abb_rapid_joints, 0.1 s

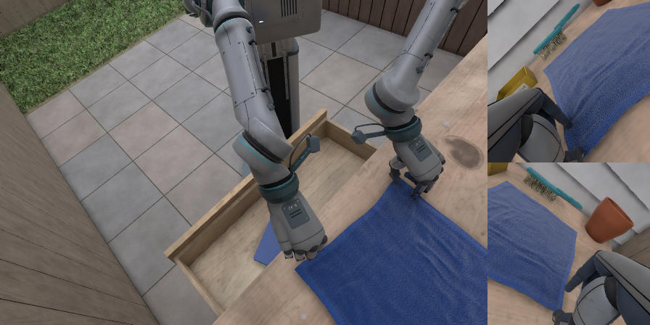R joints 116 -15 -12 43 43 -46 -12, 759 -69 246, 0 -1 -100, 95 32 -1, 12, tips 15 26 122, 15 70 123, 6 36 87, -9 32 78, -19 33 70. L joints 114 32 51 89 51 72 -109, 654 178 176, 1 1 -100, -89 -46 -1, 12, tips 15 -26 121, 15 -70 123, 6 -36 87, -8 -31 78, -19 -32 71. Torso joints 770. Camera 938 -114 799, -57 -8 -82, 12 98 -17
T_ROB_R: MoveAbsJ [116.5,-14.7,-11.6,42.9,43.3,-46.1,-11.7], vmax, fine, tool0;
T_ROB_R: g_MoveTo 12.5;
T_ROB_R: Set_thumb [15.3,25.5,122.5];
T_ROB_R: Set_index [15.2,69.8,123.0];
T_ROB_R: Set_middle [6.3,36.2,87.1];
T_ROB_R: Set_ring [-8.8,31.7,78.0];
T_ROB_R: Set_little [-18.5,32.5,70.0];
T_ROB_L: MoveAbsJ [114.0,32.4,51.2,88.9,51.0,72.1,-108.8], vmax, fine, tool0;
T_ROB_L: g_MoveTo 11.8;
T_ROB_L: Set_thumb [15.4,-26.2,121.2];
T_ROB_L: Set_index [15.3,-69.7,123.0];
T_ROB_L: Set_middle [6.1,-36.4,87.4];
T_ROB_L: Set_ring [-8.5,-31.3,77.9];
T_ROB_L: Set_little [-18.5,-32.3,70.5];
Set_torso [769.8];

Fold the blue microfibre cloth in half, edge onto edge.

T_ROB_R: MoveAbsJ [116.3,-14.7,-11.7,42.7,43.3,-46.2,-11.5], vmax, fine, tool0;
T_ROB_R: g_MoveTo 12.3;
T_ROB_R: Set_thumb [15.1,25.7,122.4];
T_ROB_R: Set_index [15.3,69.4,123.0];
T_ROB_R: Set_middle [5.5,36.6,86.6];
T_ROB_R: Set_ring [-8.8,31.6,77.6];
T_ROB_R: Set_little [-18.2,32.8,70.4];
T_ROB_L: MoveAbsJ [115.8,36.6,49.9,93.7,49.6,70.6,-109.1], vmax, fine, tool0;
T_ROB_L: g_MoveTo 13.0;
T_ROB_L: Set_thumb [14.4,-25.2,122.2];
T_ROB_L: Set_index [15.2,-70.3,123.0];
T_ROB_L: Set_middle [6.1,-36.2,87.3];
T_ROB_L: Set_ring [-8.5,-31.2,77.4];
T_ROB_L: Set_little [-18.2,-32.5,71.4];
